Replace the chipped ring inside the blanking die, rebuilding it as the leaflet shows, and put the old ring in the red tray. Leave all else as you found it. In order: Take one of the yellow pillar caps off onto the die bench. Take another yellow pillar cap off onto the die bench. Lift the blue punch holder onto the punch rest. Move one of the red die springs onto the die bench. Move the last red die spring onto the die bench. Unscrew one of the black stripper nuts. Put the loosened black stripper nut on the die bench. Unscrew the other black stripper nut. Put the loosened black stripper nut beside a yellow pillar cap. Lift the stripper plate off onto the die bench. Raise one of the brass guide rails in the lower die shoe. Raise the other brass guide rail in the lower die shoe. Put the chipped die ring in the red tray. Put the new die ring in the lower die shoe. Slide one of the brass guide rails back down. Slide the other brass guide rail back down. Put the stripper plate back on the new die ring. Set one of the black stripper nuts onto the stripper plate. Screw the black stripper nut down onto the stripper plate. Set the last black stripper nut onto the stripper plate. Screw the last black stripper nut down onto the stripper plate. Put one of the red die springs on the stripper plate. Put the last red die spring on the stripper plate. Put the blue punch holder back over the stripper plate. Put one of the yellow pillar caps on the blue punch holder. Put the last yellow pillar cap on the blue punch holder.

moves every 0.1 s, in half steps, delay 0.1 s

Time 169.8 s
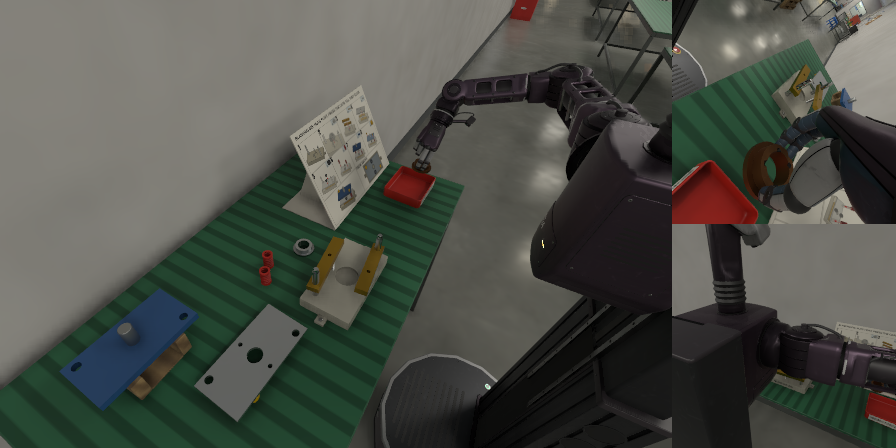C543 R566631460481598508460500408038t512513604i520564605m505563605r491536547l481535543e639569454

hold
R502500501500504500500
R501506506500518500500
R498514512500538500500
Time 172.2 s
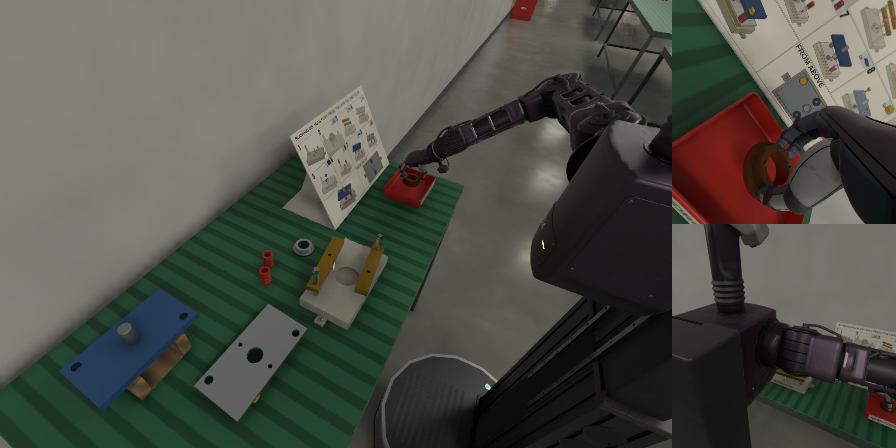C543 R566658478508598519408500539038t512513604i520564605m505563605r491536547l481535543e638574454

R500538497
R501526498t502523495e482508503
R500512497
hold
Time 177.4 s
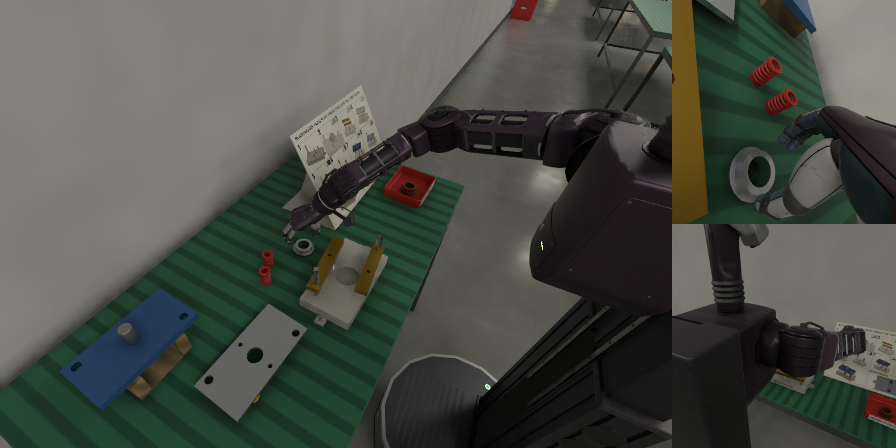C543 R482661406492598519407500463055t512506604i520573605m506573605r491534556l482532550e562588430

R501530498
hold
R500500497
Rt500507500i500493500m500494500
Rt500513500i500487500m500488500
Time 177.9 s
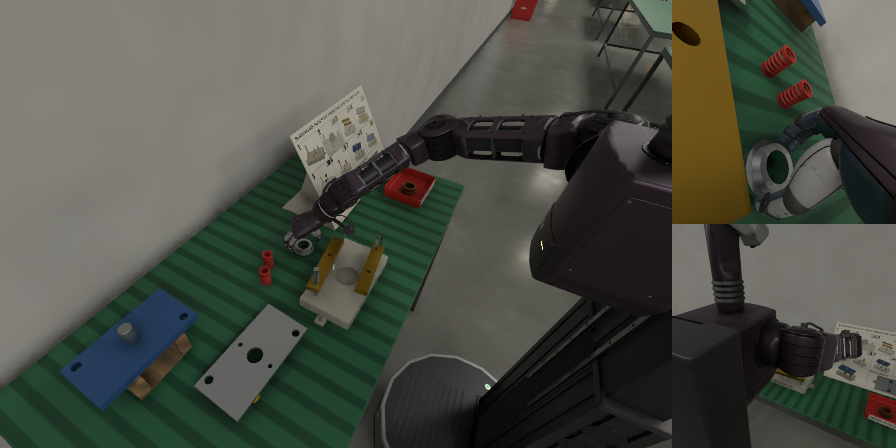C543 R482666406492598519407500463055t512506604i520573605m506573605r491534556l482532550e562592427

Rt500512500i500488500m500488500
Rt500502500i499500500m500500499
Rt501510499i499497500m500499499r500500498l500501499
Rt502520496i499492499m499495498l501500498
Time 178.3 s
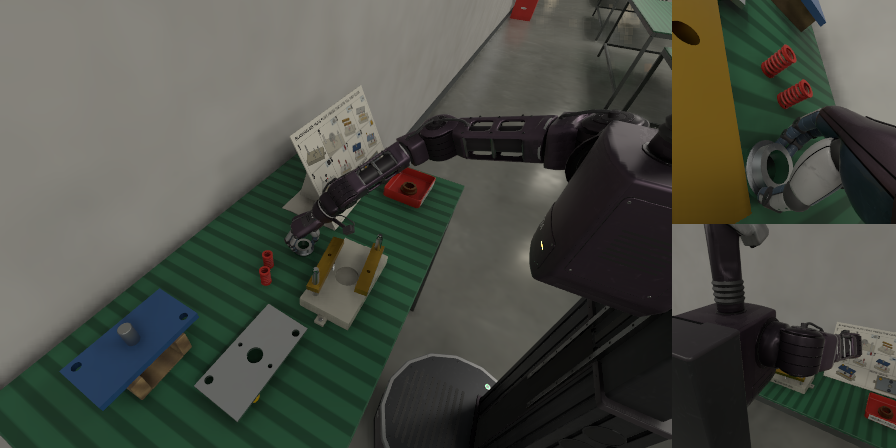C543 R482667406492598519407500463040t512512605i520565606m506565606r491534556l482532550e562593427

Rt502523495i499489498m499491498r500500497l501500498
Rt502524494i499485497m500488497l501501498
Ri499484497m500488497r500500498l501500498
Rt501520496i499486498m500490498r500500498l500500498
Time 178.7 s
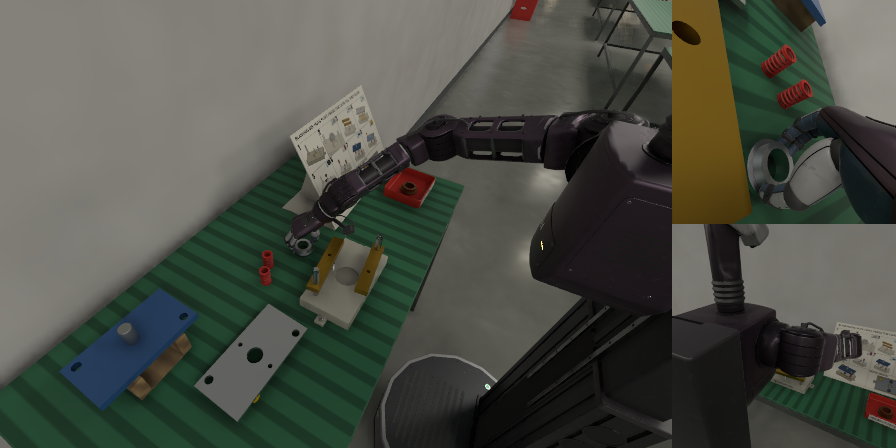C543 R482667406492598519407500463038t513515604i520566605m505564605r491534552l482533547e562593427

Rt501516497i499488498m500492498r500500498l500500498
Ri499489498r500500498l500500498
R502488497t501517496r500500498
R502468497r500501498l500501498e498474512
R500446497500498500500t501519496i499489498r500501498
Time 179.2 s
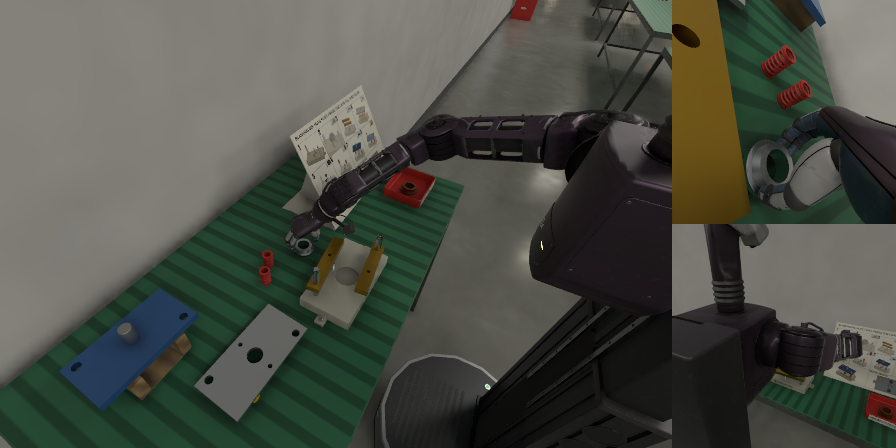C543 R482666406492598519407500463038t512514604i520565605m505564605r492534549l482533544e562592428

R500434497t501521495i499488498m500491498
R501434498t502524494i499487497m500490497r500501499l500501499
R501432498t502525494i498486497m500489497
R501436498r500501499
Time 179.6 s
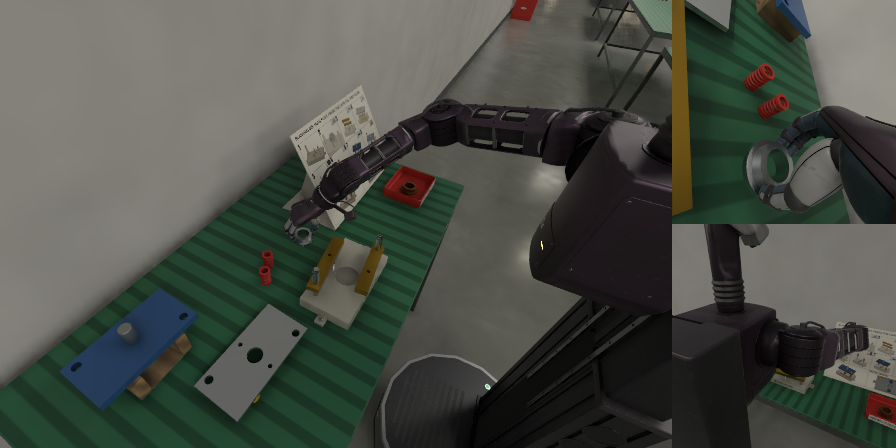C543 R482654406492598519407500462038t512514604i520565605m506564605r492535548l482535543e562585431

R501440496r500501499
R501454496
hold
R501492498
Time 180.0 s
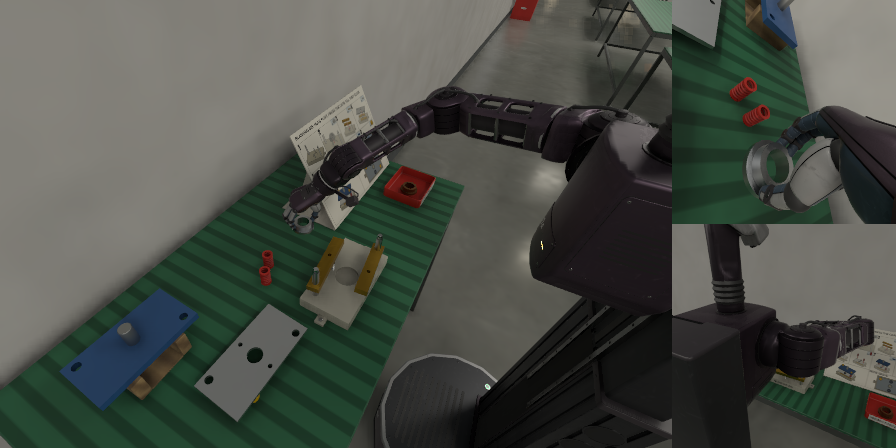C543 R482644405492598519407500463038t512514604i520565605m506564605r492536547l482535542e563579434

hold
hold
hold
B501505500
B502514500
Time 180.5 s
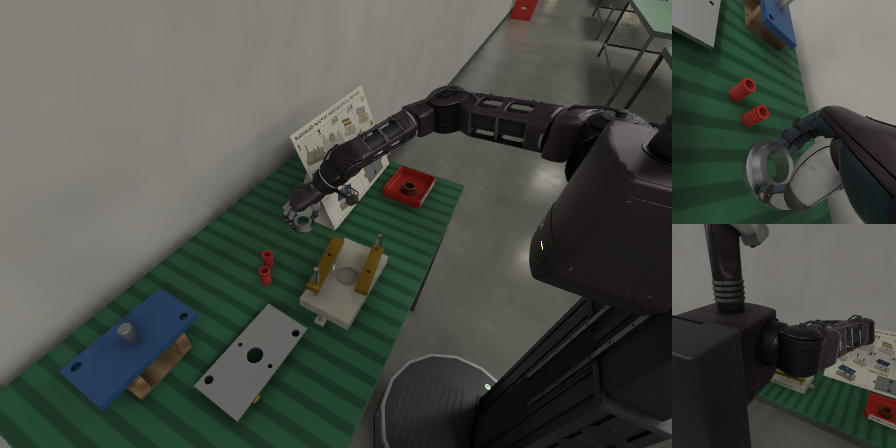C543 R482643406492598519407500463038t512514604i520565605m506564605r492536547l482535542e563578434

B503524500
B505533501
B506542501
B507549501
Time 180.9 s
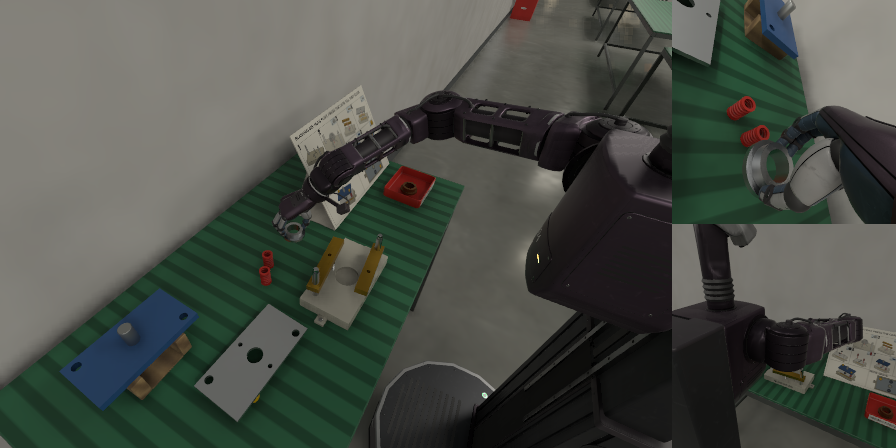C543 R475643396492598519407500462038t512514604i520565605m506564605r492536547l482535542e558578426

B508555501
B509561501
B510565501
B510567501
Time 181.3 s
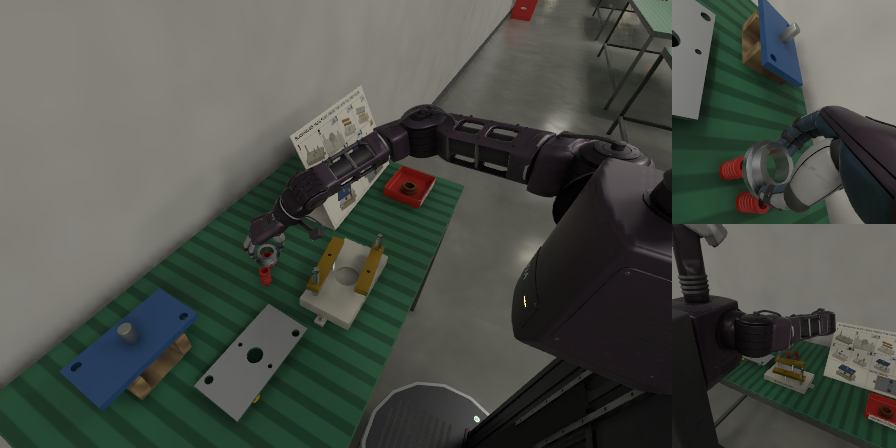C543 R462644375492598519407500462038t512514604i520565605m506564605r492536547l482535542e545578406

B510568501
B510569500
B510566501
B509562501
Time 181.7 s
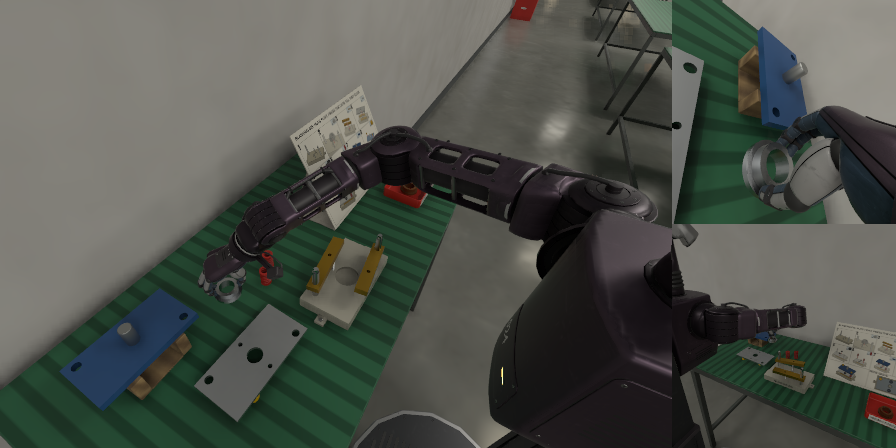C543 R445644350492598519408500462038t512514604i520565605m506564605r492536547l482535542e528578382

B508557501
B508552500
B507545501
B505536501
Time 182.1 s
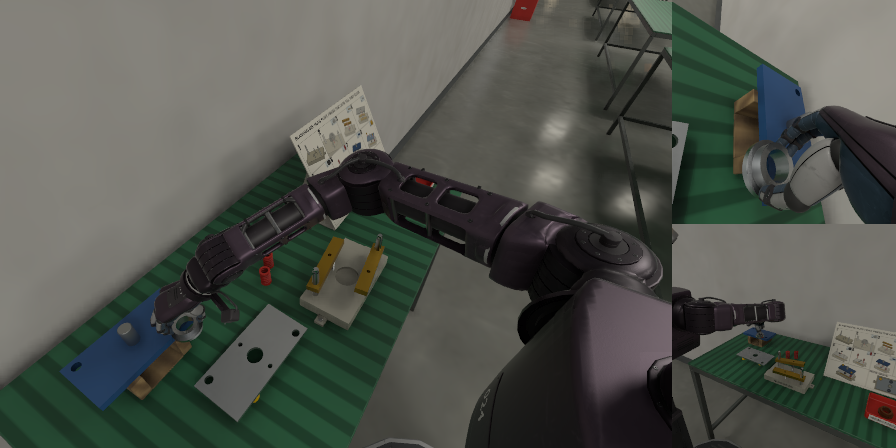C543 R431643329492598519408500462038t512514604i520565605m506564605r492536547l482535542e514578361

B504526501
B503517500
B501508500
hold
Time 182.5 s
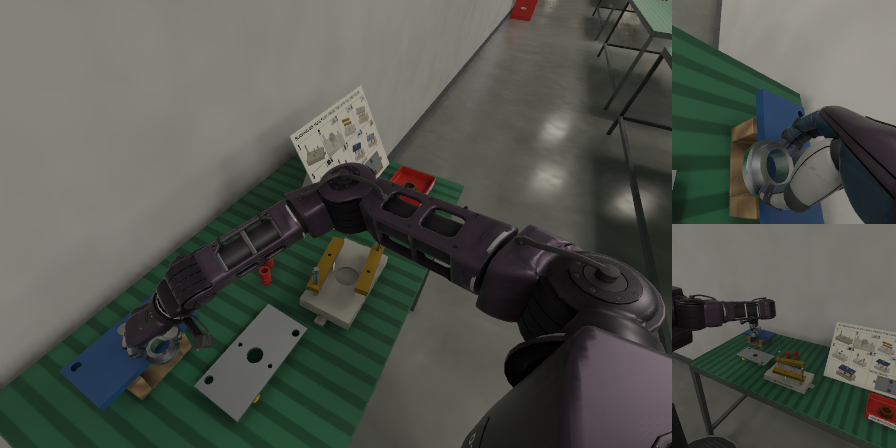C543 R425644320492598519408500462038t512514604i520565605m506564605r492536547l482535542e507578350

hold
hold
hold
hold
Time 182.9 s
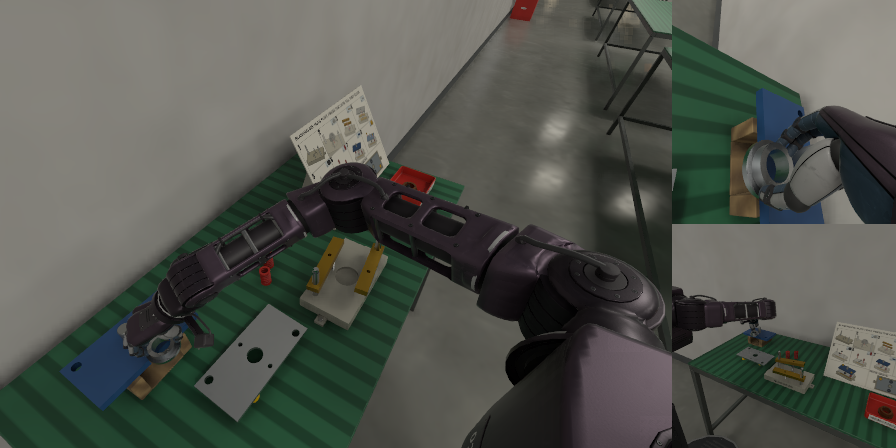C543 R426643320492598519408500462038t512514604i520565605m506564605r492536547l482535542e507578350

hold
hold
R524492512500494500500
R548484529500488500500t503525493
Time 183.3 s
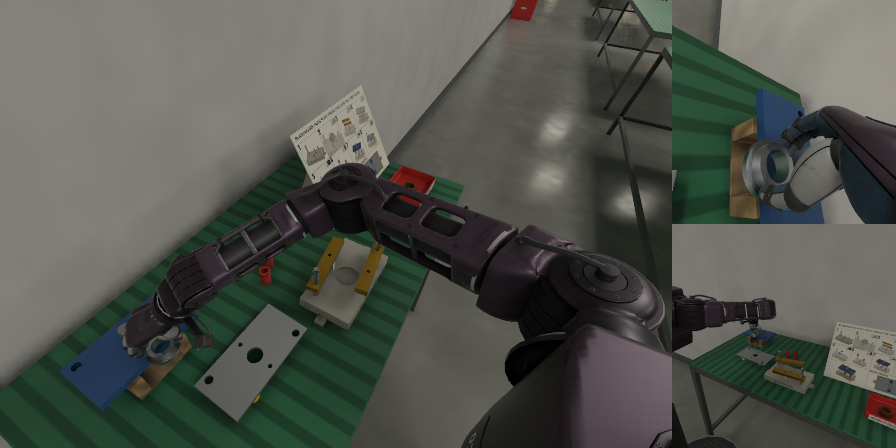C543 R426643320492598519408500461038t512514604i520565605m506564605r492536547l482535542e507578350

R573478546500482500500
R588474556500478500500
R594474559500476500500
R594474559500476500500e595468554
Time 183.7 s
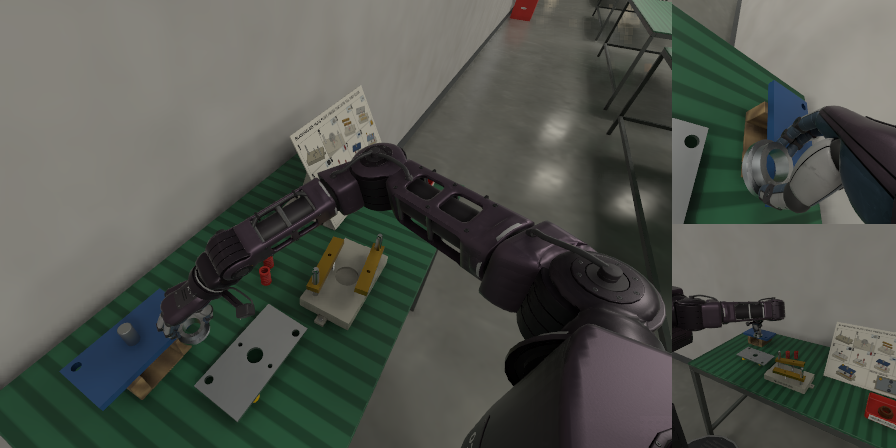C543 R440640330489598518413500450037t513514604i520565605m506564605r492536547l482535542e519575360

R594474559500476500500e599468547
R594472561501476498500
R594472561500476497500
R596474560500476497500
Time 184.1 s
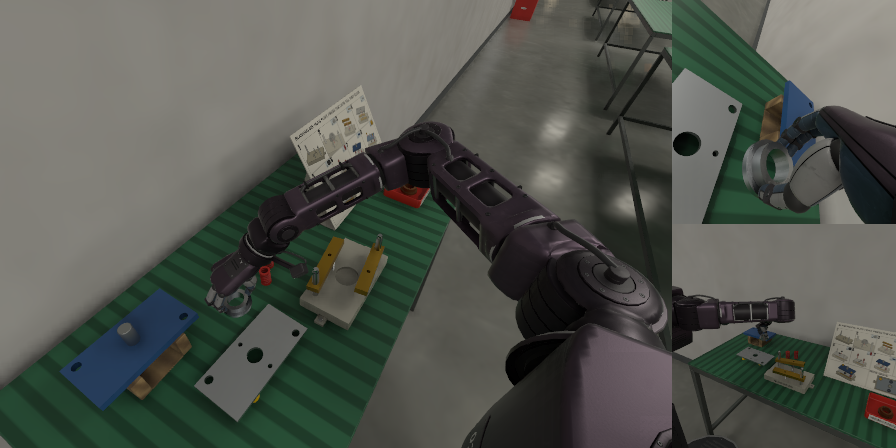C543 R458635342486598516423500437037t513514604i520565605m506564605r492536547l482535542e537570369

R596474560500476500500
R594474559500476500500
R596476560498476499500
R594478561500476497500
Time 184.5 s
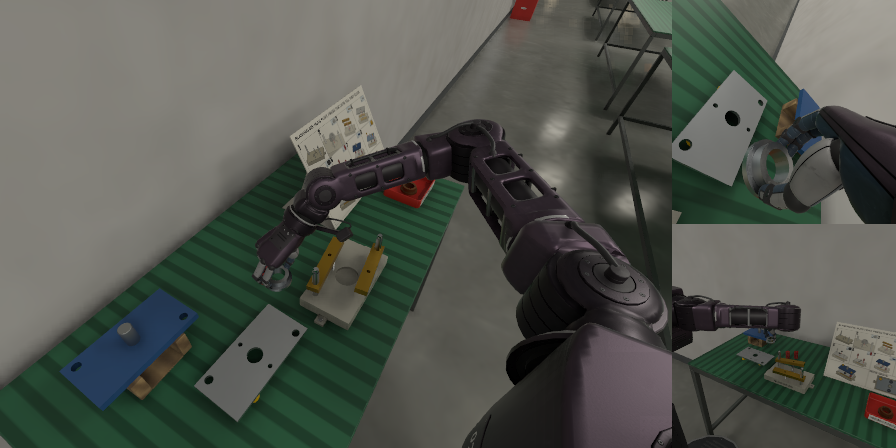C543 R476630354484598514434499425037t513514604i520565605m506564605r492536547l482535542e558569373

R594486561501476498500
R593494560500474500500
R590504558500476500500
R582512554498478499500
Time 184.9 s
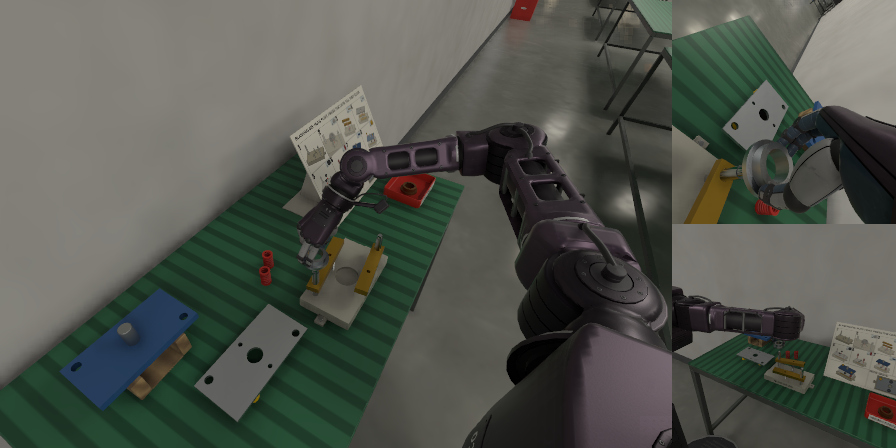C543 R494628366481598511447499415037t513514604i520565605m506564605r492536547l482535542e574569372

R576534549500480497500
R566556543501482498500
R550566533501488498500
R532558521501492498500t501524494
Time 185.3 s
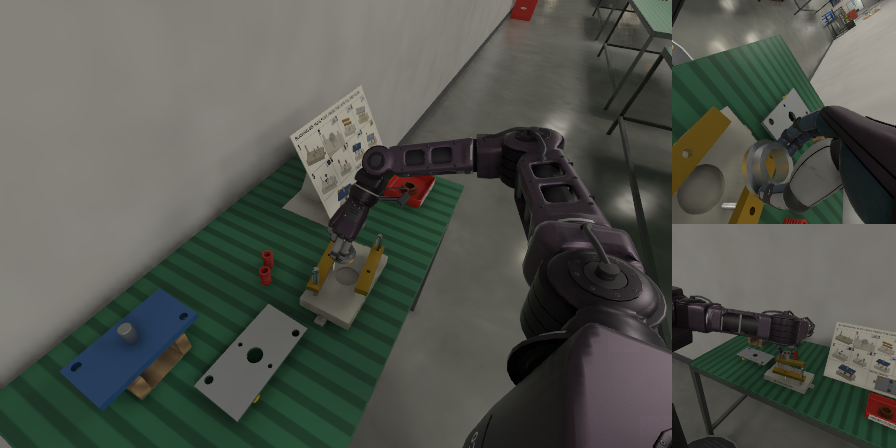C543 R508636376481598508458500409037t513514604i520565605m506564605r492536547l482535542e581569371

R516536508
hold
hold
hold
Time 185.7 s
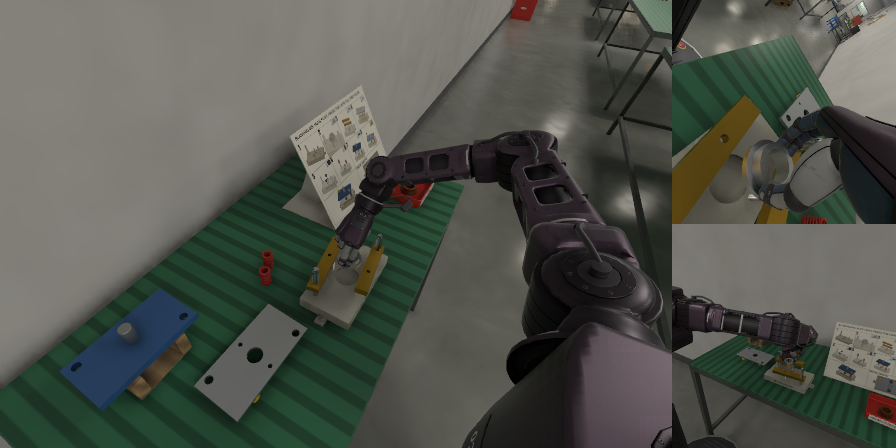C543 R512643378481598508461500408037t512514604i520565605m506564605r492536547l482535542e580571371

hold
hold
R498520499
R498544499
R500558500502500504500
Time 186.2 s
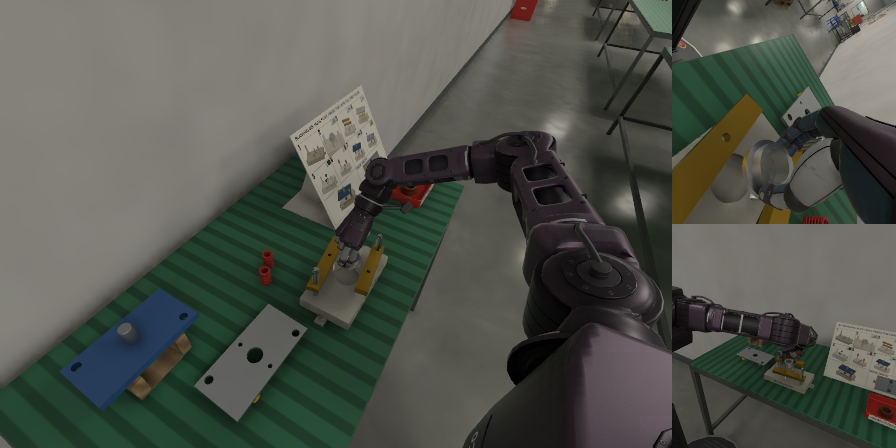C543 R512645378481598508461500408037t512514604i520565605m506564605r492536547l482535542e579571371

R500554500504500508500
R503546500507502516500
R503536497509500520500e503504500
R503528497507500516500
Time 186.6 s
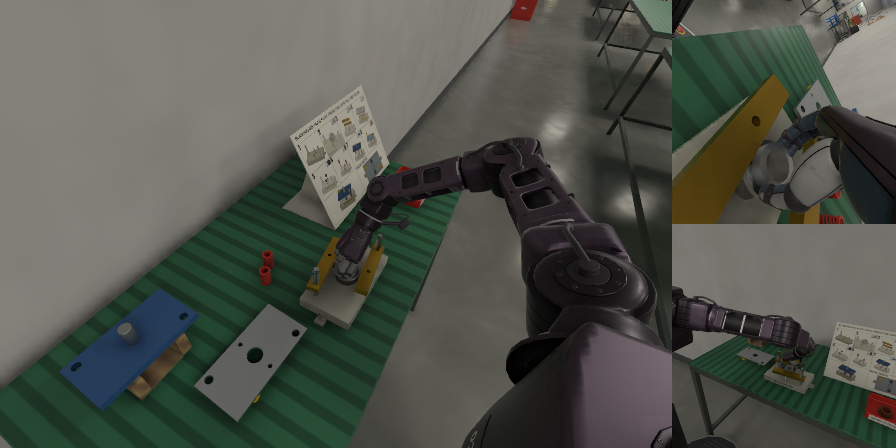C543 R511656378474596511460500408037t512514604i520565605m506564605r492536547l482535542e577575371

R500520497
R502512494
R503504493502500501500
R508500494
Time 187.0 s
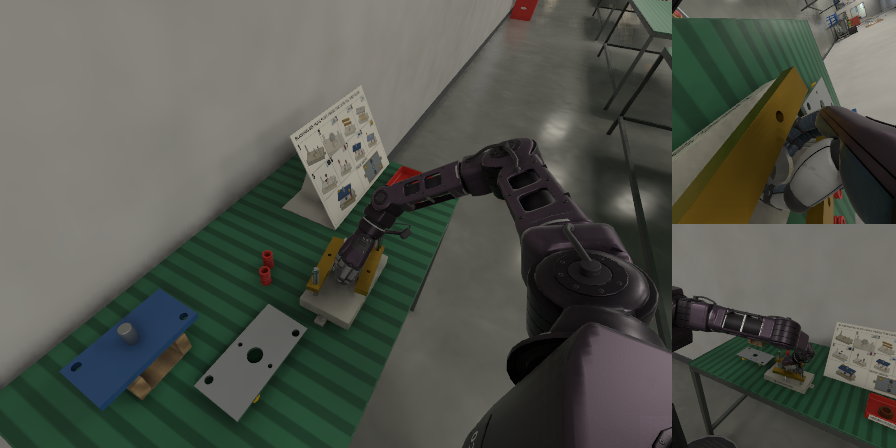C543 R512659378469594513460500408038t512514604i520565605m506564605r492536547l482535542e577575371

R510498498
R505498497
R505498494
R502500494497500495500
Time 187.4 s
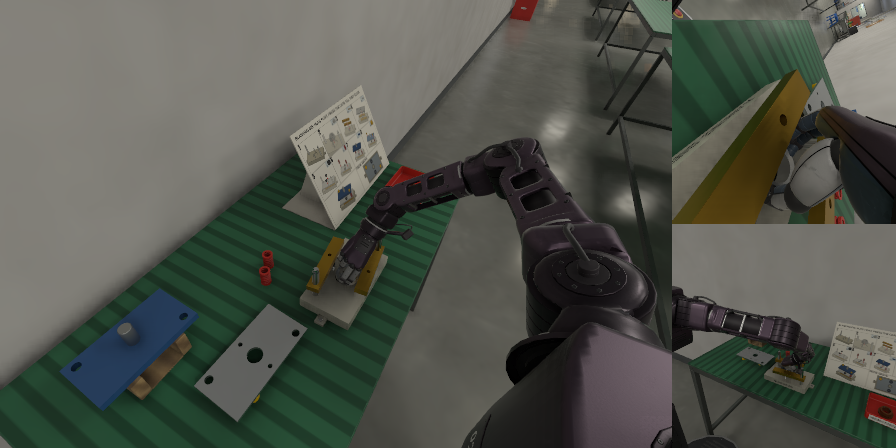C543 R512659378468594514460500408037t511514604i519565605m505564605r492536547l482535542e578575371

R501500496496500489500
R500500497494500485500
R500500497494500485500
R498504499493500487500t504525494i500487498m499490498
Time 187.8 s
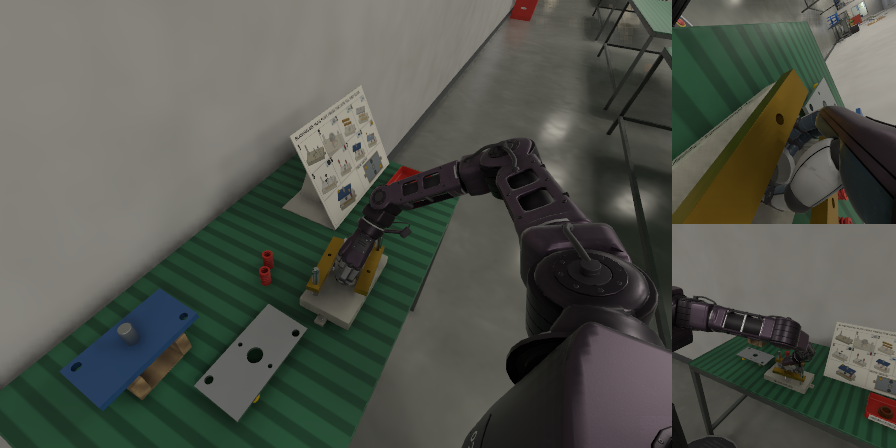C543 R512660378474596511460500408037t511514604i519564605m505564605r492536547l482535542e576575371

R496508499494500488500
hold
hold
hold
